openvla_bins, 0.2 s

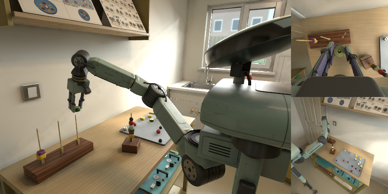R -344 45 861, -27 85 46, 63 -20 75, 31. Base. Camera 574, 1 -96 -27

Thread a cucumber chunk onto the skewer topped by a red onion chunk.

100 136 105 127 120 126 60 128 128 128
